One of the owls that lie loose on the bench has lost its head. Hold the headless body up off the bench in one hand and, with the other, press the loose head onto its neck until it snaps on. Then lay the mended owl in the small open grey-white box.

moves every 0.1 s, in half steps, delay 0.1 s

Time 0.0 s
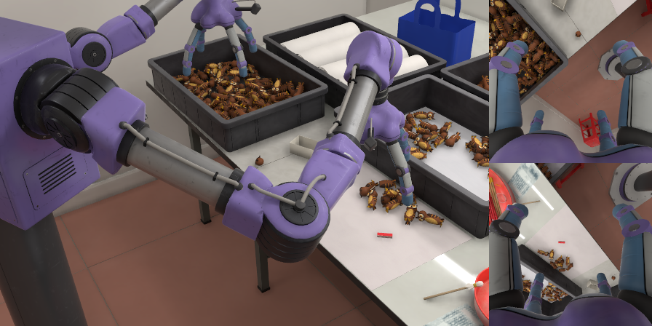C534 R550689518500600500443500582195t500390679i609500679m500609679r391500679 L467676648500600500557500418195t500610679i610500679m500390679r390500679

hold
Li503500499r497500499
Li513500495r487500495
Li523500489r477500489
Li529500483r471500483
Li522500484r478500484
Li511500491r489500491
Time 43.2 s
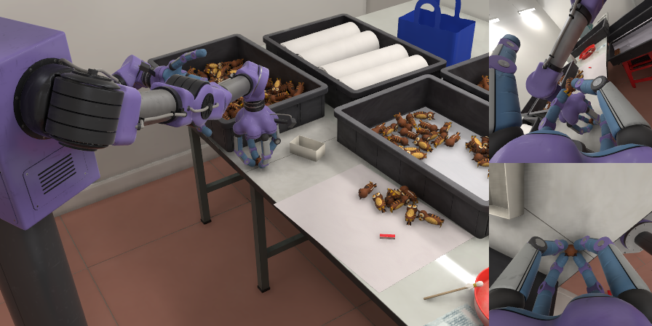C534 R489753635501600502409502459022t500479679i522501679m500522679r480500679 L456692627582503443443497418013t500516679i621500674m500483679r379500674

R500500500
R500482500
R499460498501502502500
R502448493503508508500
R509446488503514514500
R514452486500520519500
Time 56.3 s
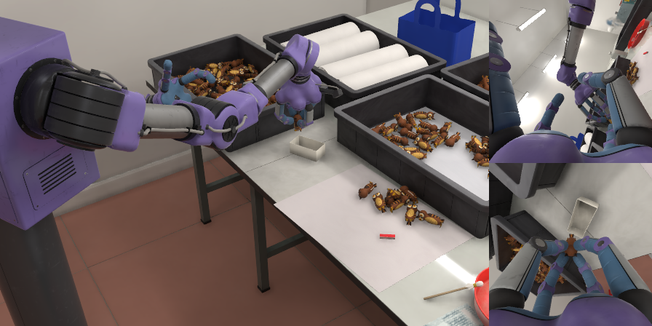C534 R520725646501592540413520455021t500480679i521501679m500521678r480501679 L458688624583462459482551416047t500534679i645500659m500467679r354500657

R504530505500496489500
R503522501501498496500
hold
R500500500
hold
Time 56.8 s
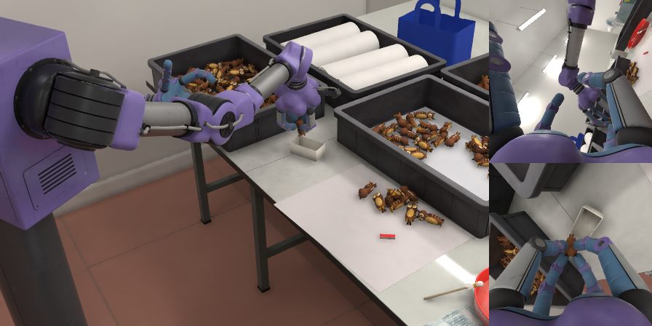C534 R521730647505592539416525451021t500480679i521501679m500521678r480501679 L458688624583462459482551416047t500534679i645500659m500467679r354500657

hold
hold
R500516500t500509496i487499494m500487493r514500493
R501534497t500508496i488499494m500488494r513500494
R501542497i489499494m500489494r512500494
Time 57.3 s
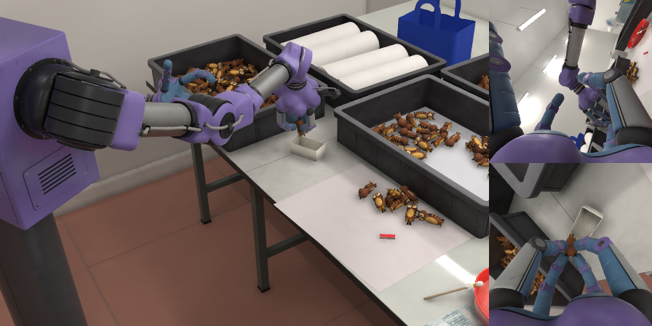C534 R521733647505592539416525452022t500480679i521501679m500521678r480501679 L458688624583462459482551416047t500534679i645500659m500467679r354500657

R501538497t500508496i490499495r511500494
R500528500t500507496
R500520500m500490495
R500514500i491499495r510500495
R500512500
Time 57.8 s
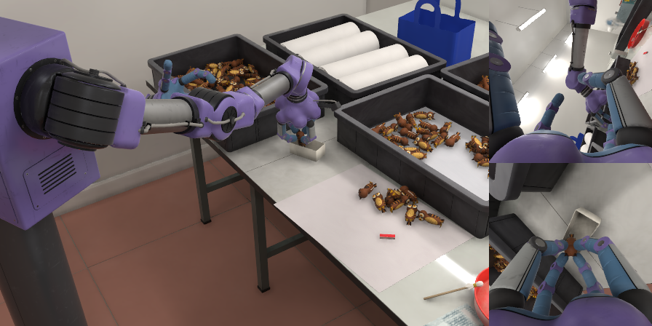C534 R521741647505592539416525452022t500480679i522501679m500521678r480500679 L458688624583462459482551416047t500534679i645500659m500467679r354500657

R502506499m500491495
Rt500507497i491500496
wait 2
Rt500503498i495500498m500495498r505500498
Rt500500499i499500500m500499500r501500500
Rt500498500i502500500m500502500r498500500
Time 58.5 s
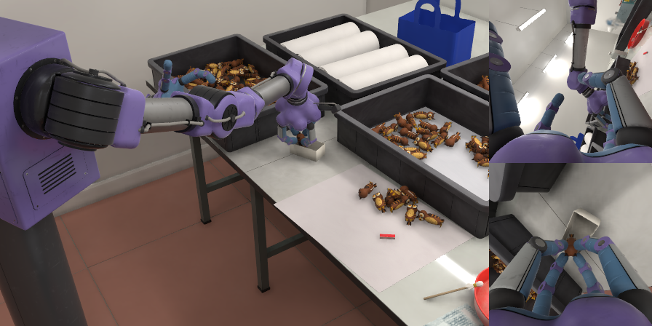C534 R521742647505592539416525452024t500479679i523501679m500522678r479500679 L458688624583462459482551416047t500534679i645500659m500467679r354500657

Rt500497500i503500500m500503500r497500500
Rt500498500
Rm500501500
R502500499m500499500r498500500
R508500497i499500500m500499500
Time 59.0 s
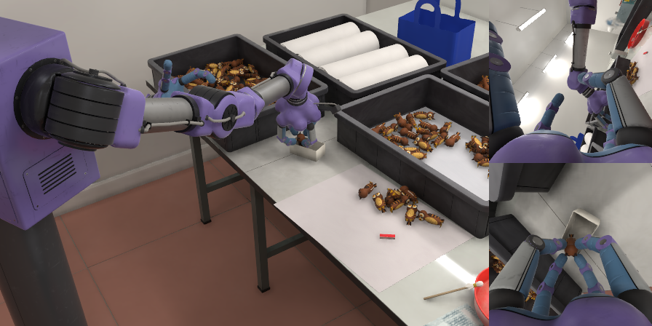C534 R521742647505592539416525452029t500476679i525501679m500524678r476500679 L458688624583462459482551416047t500534679i645500659m500467679r354500657

R513500495
R513500495m500501500
R512502493
R512498493
R512498493
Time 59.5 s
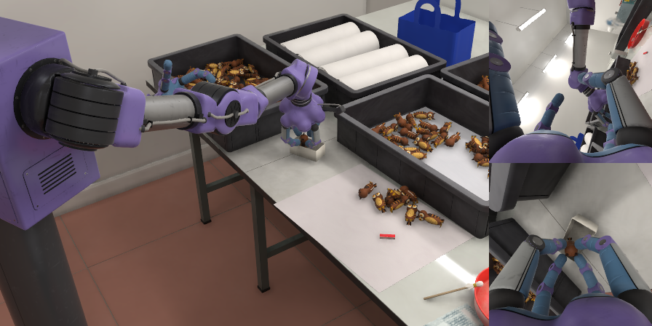C534 R525742645505592539416525452029t500476679i524501679m500525678r475500679 L458688624583462459482551416047t500534679i645500659m500467679r354500657

R511500494
R512500493
R512500493
R511500496t500499500
hold
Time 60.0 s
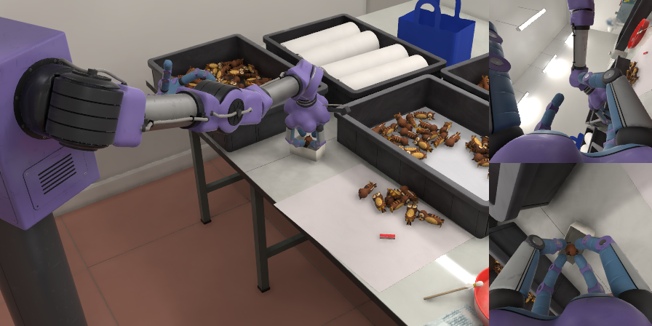C534 R528742644505592539416525452029t500476679i524501679m500525678r475500679 L458688624583462459482551416047t500534679i645500659m500467679r354500657

hold
hold
R503500497
R508500493
R510500492
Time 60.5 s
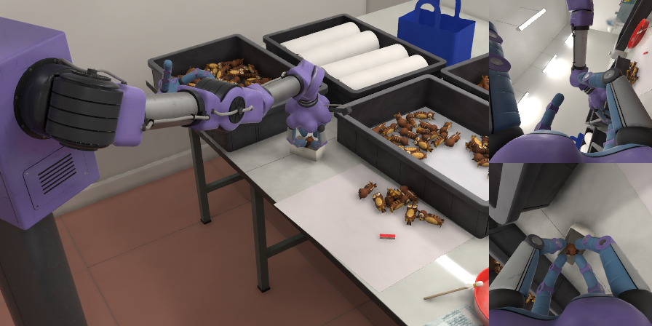C534 R529742643505592539416525452030t500475679i524501679m500525678r475500679 L458688624583462459482551416047t500534679i645500659m500467679r354500657

R508500493
R508500493
R508500493
R505500496
hold
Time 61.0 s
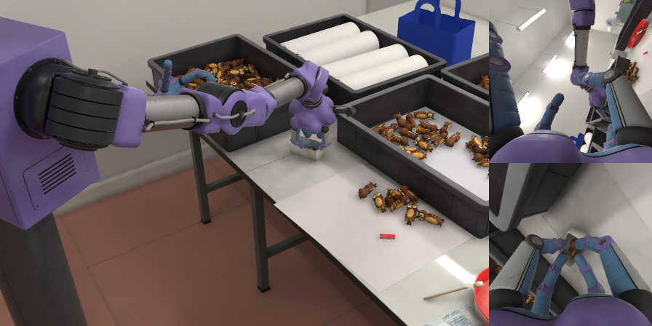C534 R531742641505592539416525452030t500475679i524501679m500525678r475500679 L458688624583462459482551416047t500534679i645500659m500467679r354500657

hold
hold
R499484498
R498466494t500494500i506499500m500506501r494500500
R495454491t500483500i517499500m500517501r483500500
R491446488m500516500
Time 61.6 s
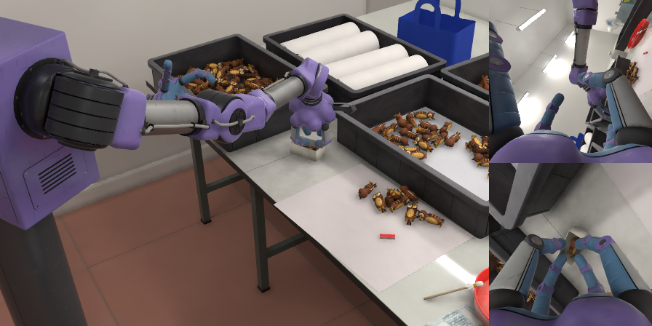C534 R531737640505592539416526452037t500471679i527500679m500528679r472500679 L458688624583462459482551416047t500534679i645500659m500467679r354500657

R487432481i511500500r489500500
R485422476
R484420474
R485426476
R489440481
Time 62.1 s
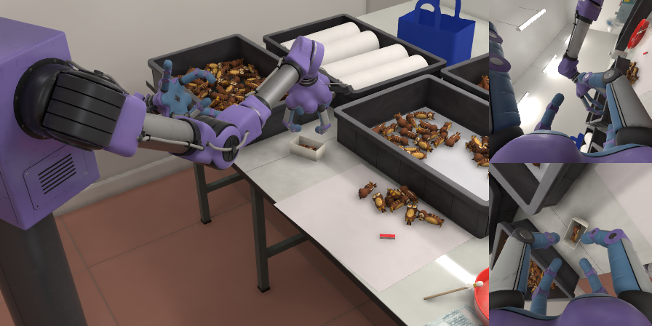C534 R527718635506592540416526452064t500458679i541500679m500542679r458500679 L458688624583462459482551416047t500534679i645500659m500467679r354500657

R493460488
R498480494
hold
hold
R500500500
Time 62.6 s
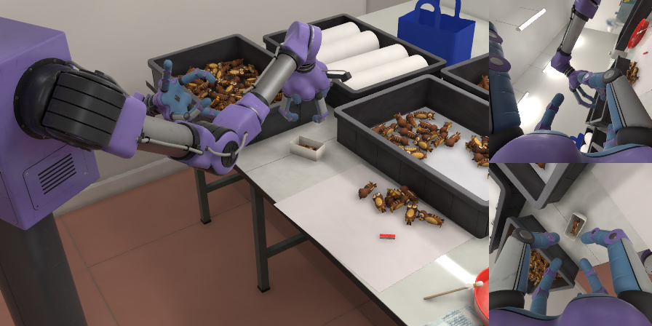C534 R526710632505592539416525452064t500458679i541500679m500542679r458500679 L458688624583462459482551416047t500534679i645500659m500467679r354500657

hold
hold
hold
hold
hold
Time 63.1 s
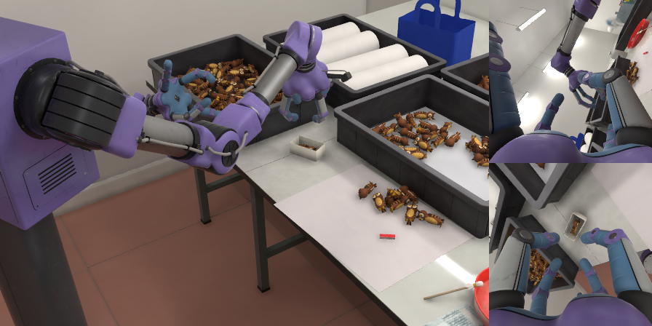C534 R526710632505592539416525452064t500458679i541500679m500542679r458500679 L458688624583462459482551416047t500534679i645500659m500467679r354500657

hold
hold
hold
hold
hold
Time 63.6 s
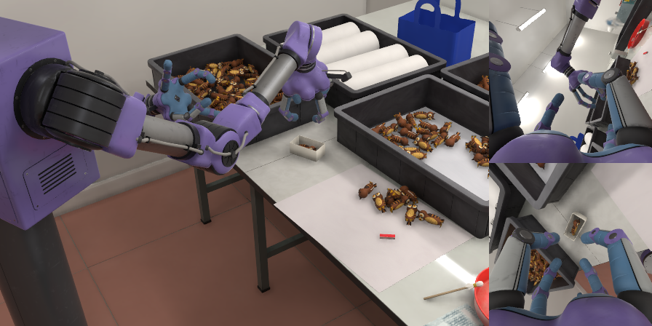C534 R526710632505592539416525452064t500458679i541500679m500542679r458500679 L458688624583462459482551416047t500534679i645500659m500467679r354500657

done
